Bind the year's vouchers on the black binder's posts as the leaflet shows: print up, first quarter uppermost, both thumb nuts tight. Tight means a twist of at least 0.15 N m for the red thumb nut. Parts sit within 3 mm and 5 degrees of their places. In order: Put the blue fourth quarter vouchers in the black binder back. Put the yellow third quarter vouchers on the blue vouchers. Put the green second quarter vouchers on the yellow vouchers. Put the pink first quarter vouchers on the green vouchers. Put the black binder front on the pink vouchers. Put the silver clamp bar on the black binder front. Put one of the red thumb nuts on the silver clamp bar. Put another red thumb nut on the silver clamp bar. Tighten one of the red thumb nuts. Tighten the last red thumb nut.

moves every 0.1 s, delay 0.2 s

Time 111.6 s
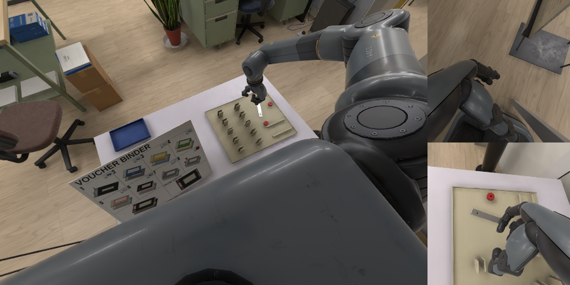C566 R548670385470594513592533480017t517523607i526569609m506544575r487540567e580559330 L442731170480571567525437574096t517513622i529394623m506393625r482393621e457595158 E475566

R530521505493494480500
R515510502497498489500
hold
hold
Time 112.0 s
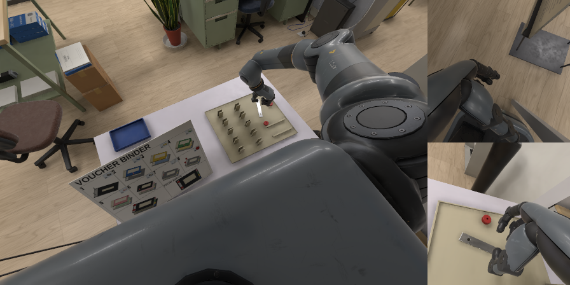C566 R564679387499600500599501488017t517523607i526569609m506544575r487540567e567570332 L442731170480571567525437574096t517513622i529394623m506393625r482393621e457595157 E475566

hold
hold
hold
R499501500
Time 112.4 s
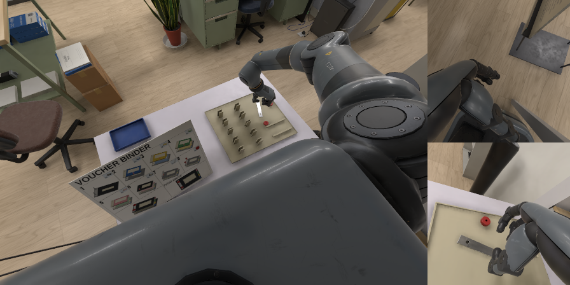C566 R564679387500600500599500487017t517523607i526569609m506544575r487540567e565571332 L442731170480571567525437574096t517513622i529394623m506393625r482393621e457595158 E475566

hold
hold
hold
R500509499
R500519499
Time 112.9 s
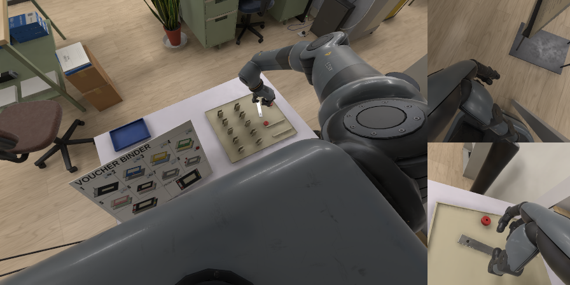C566 R564680387500600500599500487017t517523607i526569609m506544575r487540567e565571332 L442731170480571567525437574096t517513622i529394623m506393625r482393621e457595158 E475566

R499521500
R499519500
R500518500
R500516500
